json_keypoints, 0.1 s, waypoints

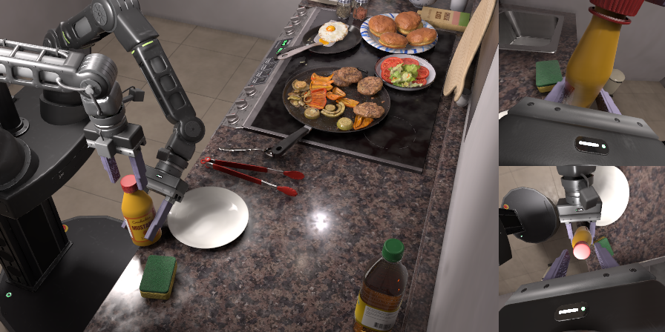R 486 -191 210, 8 0 -100, 100 -1 8, 58. L 495 -206 60, -12 -86 -49, -98 18 -8, 59. Camera 1041 -872 1065, -27 66 -70, 93 37 -1
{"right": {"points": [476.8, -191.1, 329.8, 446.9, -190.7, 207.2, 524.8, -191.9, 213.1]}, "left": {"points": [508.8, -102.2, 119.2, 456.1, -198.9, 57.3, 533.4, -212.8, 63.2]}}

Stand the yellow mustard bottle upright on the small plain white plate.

{"right": {"points": [476.5, -192.5, 348.9, 444.7, -192.1, 226.1, 526.8, -193.2, 232.4]}, "left": {"points": [509.8, -100.7, 122.3, 459.6, -197.8, 60.6, 532.0, -210.8, 66.2]}}
